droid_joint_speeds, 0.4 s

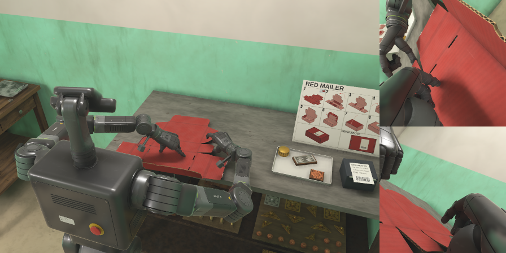R joints 43 34 -39 58 137 -44 -93, 630 -190 891, 44 58 -68, 42 54 73, 33, tips 15 14 125, 15 80 125, 7 44 74, -10 40 66, -22 39 60. L joints 75 21 -90 82 73 -41 -32, 539 -31 870, 37 4 -93, -5 100 2, 70, tips 15 11 123, 15 -104 124, 6 -44 75, -10 -40 66, -22 -39 60. Torso joints 316. Base. Camera -594 -537 1944, 75 28 -60, 33 -95 -3

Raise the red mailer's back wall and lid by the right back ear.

[0.00, -0.01, 0.00, -0.01, 0.00, -0.01, 0.00, 0.66, 0.000, 0.001, -0.003, 0.000, 0.000, 0.000, 0.000, 0.000, 0.000, 0.000, 0.000, 0.000, 0.000, 0.000, 0.000, -0.11, -0.03, -0.02, -0.10, -0.04, 0.10, -0.07, 0.28, 0.000, 0.000, 0.000, 0.000, 0.000, 0.000, 0.000, 0.000, 0.000, 0.000, 0.000, 0.000, 0.000, 0.000, 0.000, 0.000, 0.000, 0.000, 0.000]
